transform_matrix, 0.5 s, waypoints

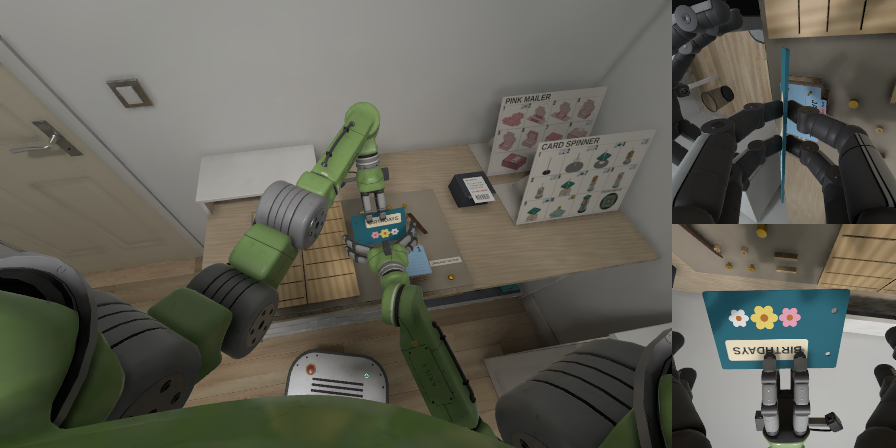R 454 -76 219, 86 12 -50, -22 96 -15, 126, tips 18 -90 136, 18 91 135, -18 91 135, -18 -91 136. L 508 -62 227, -46 -24 -85, 86 12 -50, 0, tips 18 6 146, 18 -6 146, -18 -6 146, -18 6 146. Base. Camera 100 6 852, 51 5 -86, 10 -99 0
right matrix: -0.463 -0.223 0.858 0.454 -0.243 0.963 0.120 -0.076 -0.852 -0.153 -0.500 0.219; gripper: 0.126; thumb: 0.018 -0.090 0.136; index: 0.018 0.091 0.135; middle: -0.018 0.091 0.135; ring: -0.018 -0.091 0.136
left matrix: -0.219 0.859 -0.462 0.508 0.964 0.119 -0.236 -0.062 -0.148 -0.497 -0.855 0.227; gripper: 0.000; thumb: 0.018 0.006 0.146; index: 0.018 -0.006 0.146; middle: -0.018 -0.006 0.146; ring: -0.018 0.006 0.146
base: 0.000 0.000 0.000

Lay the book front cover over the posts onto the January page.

right matrix: -0.483 -0.218 0.848 0.484 -0.239 0.964 0.112 -0.077 -0.842 -0.149 -0.518 0.203; index: 0.018 0.091 0.136; middle: -0.018 0.090 0.136
left matrix: -0.219 0.859 -0.462 0.508 0.964 0.119 -0.237 -0.063 -0.148 -0.497 -0.855 0.227; thumb: 0.018 -0.015 0.133; index: 0.018 0.024 0.126; middle: -0.018 0.025 0.126; ring: -0.018 -0.026 0.126
